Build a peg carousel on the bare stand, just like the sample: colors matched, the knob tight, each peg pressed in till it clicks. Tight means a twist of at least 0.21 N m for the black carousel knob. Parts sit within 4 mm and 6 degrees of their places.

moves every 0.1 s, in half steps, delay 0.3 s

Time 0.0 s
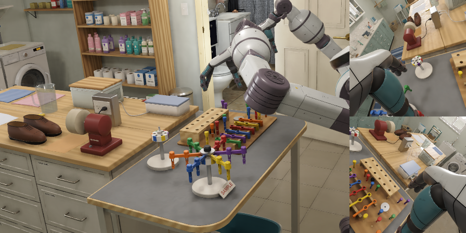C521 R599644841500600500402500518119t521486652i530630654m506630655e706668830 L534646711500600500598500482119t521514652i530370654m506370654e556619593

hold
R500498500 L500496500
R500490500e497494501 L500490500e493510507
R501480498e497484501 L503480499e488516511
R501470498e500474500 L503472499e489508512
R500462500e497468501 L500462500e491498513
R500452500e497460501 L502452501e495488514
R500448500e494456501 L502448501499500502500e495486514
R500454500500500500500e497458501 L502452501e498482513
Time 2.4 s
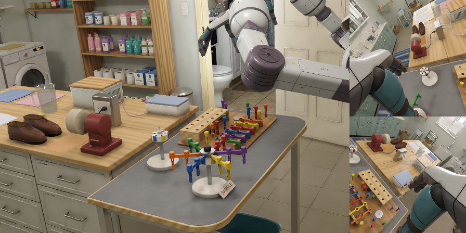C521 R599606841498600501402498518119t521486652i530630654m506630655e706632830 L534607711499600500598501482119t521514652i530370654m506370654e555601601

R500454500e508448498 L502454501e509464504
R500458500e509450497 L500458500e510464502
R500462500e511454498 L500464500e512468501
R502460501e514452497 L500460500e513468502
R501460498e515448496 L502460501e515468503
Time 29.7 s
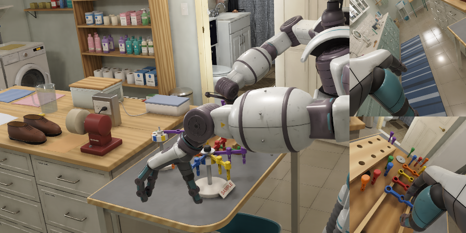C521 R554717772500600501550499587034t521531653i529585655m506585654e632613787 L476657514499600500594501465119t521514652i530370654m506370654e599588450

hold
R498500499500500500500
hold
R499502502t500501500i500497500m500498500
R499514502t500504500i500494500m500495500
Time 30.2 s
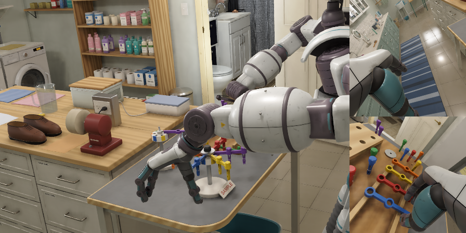C521 R565723778500600500554500584034t521531653i529585655m506585654e642613787 L476657514500600500594500465119t521514652i530370654m506370654e599588450

R498524503i501494500
R498528503t500504500i501494500m500495500
R499522502501502503500t500504500i500494500m500495500
R500514500i500494500m500495500
Rt500504500i500494500m500495500
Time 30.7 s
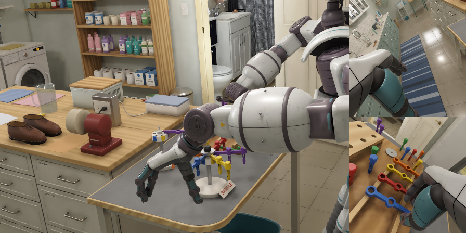C521 R565726778500600500554500584027t521534653i530580655m506581655e641614787 L476657514500600500594500465119t521514652i530370654m506370654e599588450

Rt500504500i500494500m500495500
Rt500504500i500493499m500495500
Rt500504500i500493499m500495500
Rt500504500i500496500m500495500
Rt500499500i499500500m500495500
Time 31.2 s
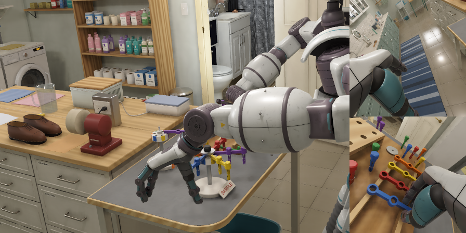C521 R565729778499600500555500584013t521539653i530572655m506574655e640616787 L476657514500600500594500465119t521514652i530370654m506370654e599588450

Rt501505499i500496499m500498499
Rt502515496i499490496m500497498
R500500500t502524492i499485494m500495497
R500488500t502525491i499484493m500494496
R500470500t503525491i500482493m500492496
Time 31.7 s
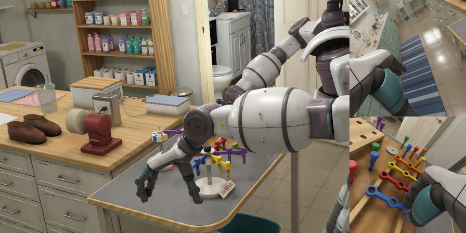C521 R565729778499600500555500584007t521540653i530568655m506568655e640616787 L476657514500600500594500465119t521514652i530370654m506370654e599588450

R499444502
R497424501500498500500
R492414497501496498500
R480414491499492497500
R450422477498482499500e479476502
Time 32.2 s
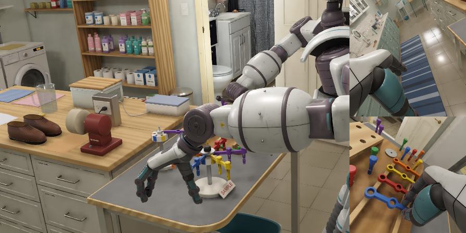C521 R565723778499600500555500584004t521543653i531566655m505569654e643614787 L476657514500600500594500465119t521514652i530370654m506370654e599588450

R421432467500470500500
R395442454500460500500
R380446448500454500500
R374448447500452500500
R375448445500450500500e412482490
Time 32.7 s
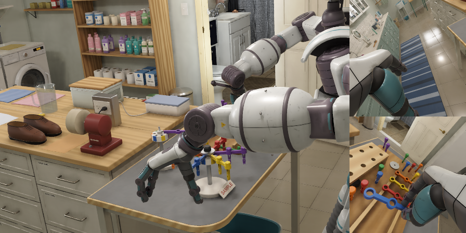C521 R556702774499600500544500590004t521542653i531566655m505569654e642608788 L476657514500600500594500465119t521514652i530370654m506370654e599588450

R377448446500450500500e416476488
R377446446501452503500e420474486
R377450446499452502500e419478483
R377450446499450502500e425478482
R374452447499450502500e427478479
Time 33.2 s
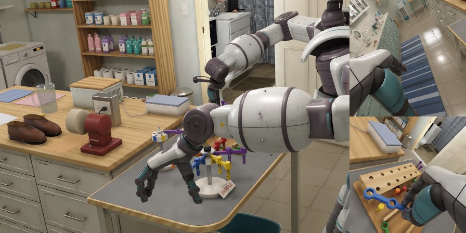C521 R525689761501600500503500600004t521542653i531566655m505569654e620604786 L476657514500600500594500465119t521514652i530370654m506370654e599588450

R375456445499450504500e428480474
R372464443498450503500e426484470
R372474443499450502500e425488468
R369482443499448502500e425492465
R371490444499448504500e427498461
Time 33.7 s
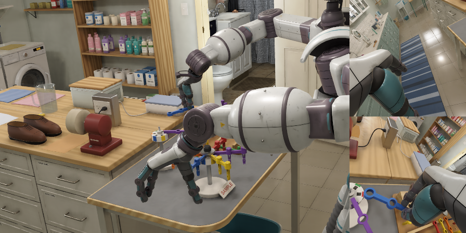C521 R493676747501600500460500592004t521542653i531566655m505569654e600599780 L476657514500600500594500465119t521514652i530370654m506370654e599588450

R382514449499454504500e431512462
R399534459498462503500e440522463
R432560472498472503500e458534473
R461566485499484504500e477536484
R486560495499494504500e492530494
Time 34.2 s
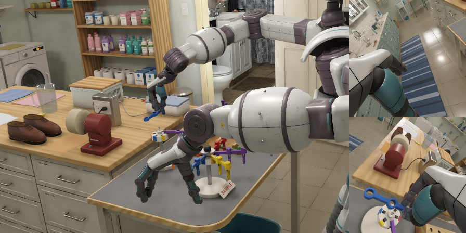C521 R460672733501600501425500566004t521542653i531566655m505569654e579597770 L476657514500600500594500465119t521514652i530370654m506370654e599588450

R497542501
R501518503
R502508501499500502500
hold
hold
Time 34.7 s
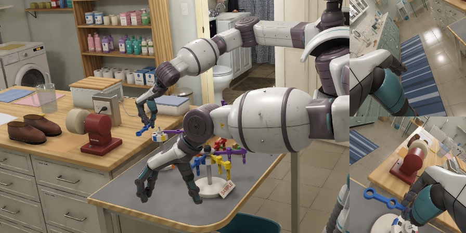C521 R450686728500600501417500555004t521542653i531566655m505569654e572604765 L476657514500600500594500465119t521514652i530370654m506370654e599588450

R503506495499506502500
R507510493497514501500
R512516489496520502500i498482492m501492497
R514518487496522502500
R511520491497516501500
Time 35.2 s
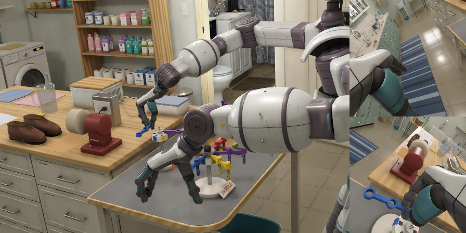C521 R451687728499600500417500556004t521542653i531566655m505569654e573605765 L476657514500600500594500465119t521514652i530370654m506370654e599588450

R506516495
R501508498
R500504500
hold
hold
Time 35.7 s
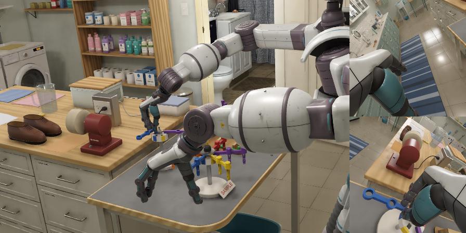C521 R453691726498600497426501567004t521542653i532565655m506569655e572608765 L476657514500600500594500465119t521514652i530370654m506370654e599588450

hold
R500502500
R500504500
R500508500
R500510500
R500510500t504526491
R500510500
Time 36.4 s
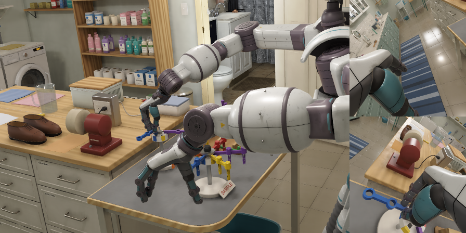C521 R453692726498600497426501567004t521542653i532565655m506569655e571609764 L476657514500600500594500465119t521514652i530370654m506370654e599588450

R498512499e497500498
R498512499
R498510499
R501512498 L500500500
R501512498
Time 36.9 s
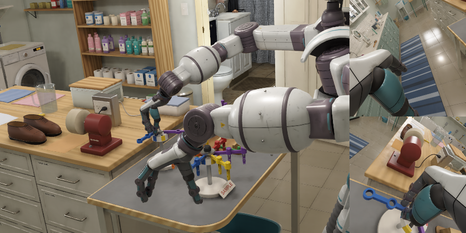C521 R453695726499600497426501567004t521542653i532565655m506569655e571610764 L476657514500600500594500465119t521514652i530370654m506370654e599588450

R500512500
R498510499i496482491
hold
R501504498
R502504501t507526491i503484494
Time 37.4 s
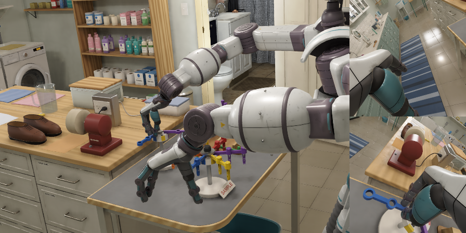C521 R453698726498600497426501567004t521542653i532565655m506569655e571611764 L476657514500600500594500465119t521514652i530370654m506370654e599588450

hold
hold
Rt503513496i501492497m501496498
R500506500t499500500i499499499m500499500
Rt499499500i498500500m500501500
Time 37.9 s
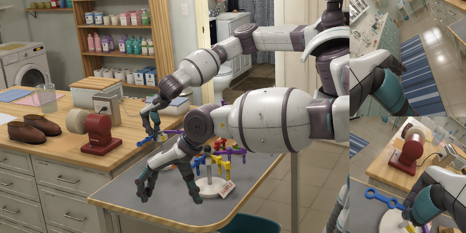C521 R453698726498600497426501567004t520543653i527566655m506568655e571611764 L476657514500600500594500465119t521514652i530370654m506370654e599588450

Ri499501500
Rt500500499i499501500m500502500
Rt500499499i499501499
Rt500496500i498505499m500507501
R502502501t501493500i500514500m500513501
R502490501t502491500i502514500m500516500
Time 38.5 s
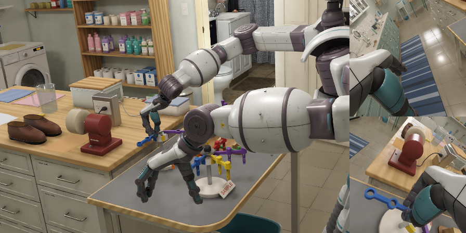C521 R453698726498600497426500567008t519540653i526568655m506569654e571611763 L476657514500600500594500465119t521514652i530370654m506370654e599588450

R502472501t502492500i504512500m500519500
R499444502t501496500i504506500m500511500e505468506
R503426502t500499501m500502501e510458510
R520422509500492500500t500501500m500496501e530458523
R546440522500482500500e557466540
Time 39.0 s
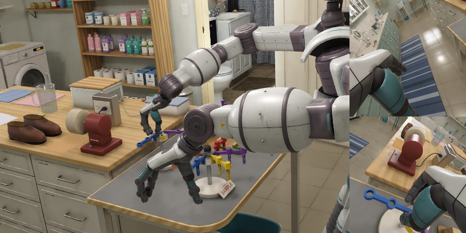C521 R453696726498600497426501567033t521531653i527582654m506585654e571611764 L476657514500600500594500465119t521514652i530370654m506370654e599588450

R577464544500468500500e599476561
R604484560500456500500e633486571
R622508570500450500500e655498571
R627522569500448500500e662502561
R629540567498448499500e659508547
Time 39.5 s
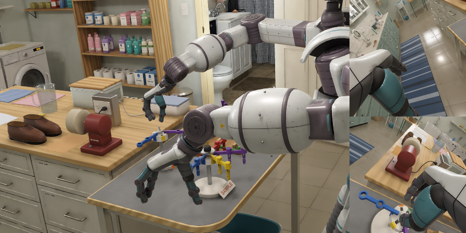C521 R461680730498600498418500558034t521531653i529585654m506586655e582601772 L475658514500600500594500465119t521514652i530370654m506370654e599588450

R624546567498448499500e654508534
R622552566500448500500e645506523
R621554564500448500500e627502513
R611550560498454499500e612496507
R601544558497458501500e592500501
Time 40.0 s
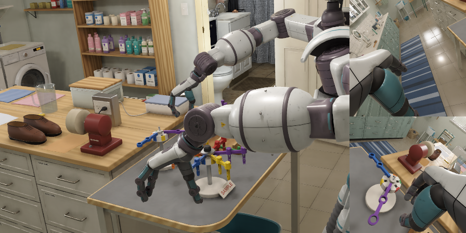C521 R493686747499600499401499517034t521531653i529585654m506586654e621602786 L476657514499600500594501465119t521514652i530370654m506370654e599588450

R594542553498460499500
R594542551498460499500
R594542551498460499500
R597544553500460500500
R599546554500458500500
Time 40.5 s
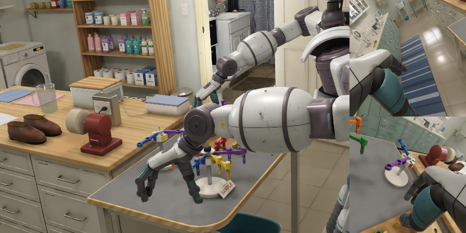C521 R520698761499600499403499477034t521531653i529585654m506586654e649602788 L476657514499600500594501465119t521514652i530370654m506370654e599588450

R605548556499456497500
R613550562499452497500
R616554564501452498500
R613556562500452500500
R597552553499460497500
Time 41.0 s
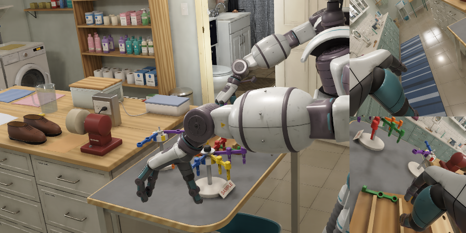C521 R545709775499600500417499444034t521531653i529585654m506586654e665605786 L476657514500600500594500465119t521514652i530370654m506370654e599588450

R569540538499470497500
R540526523499482497500
R518514510
hold
hold
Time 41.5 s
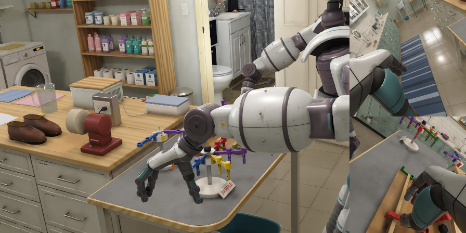C521 R570721788499600500443499418034t521531653i529585654m506586654e671607784 L476657514500600500594500465119t521514652i530370654m506370654e599588450

R500502500501500498500
hold
hold
hold
R503514499m500499500
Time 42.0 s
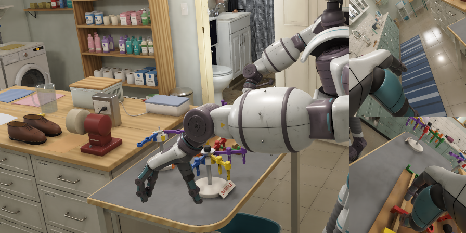C521 R573723789500600500446499416034t521531653i529585654m506586654e670607785 L476657514500600500594500465119t521514652i530370654m506370654e599588450

R503526499t500504500i500496500m500495500
R503532499
R502524501t500504500m500495500
Rt500504500i501496500m500495500
R501504498m500495500
Rt500503500i500496500m500495500
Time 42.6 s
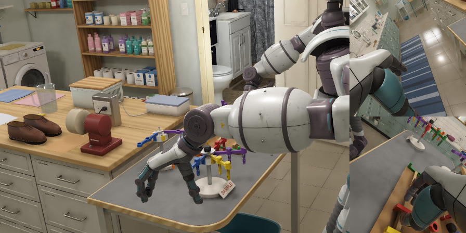C521 R573727789500600500446500416028t521533653i529582654m506582655e668608785 L476657514500600500594500465119t521514652i530370654m506370654e599588450

Rt500504500i500496500m500495500
Ri500496500m500495500
Rt500504500i500496500m500495500
Rt500504500i500496500m500495500
Rt500504500i500496500m500495500
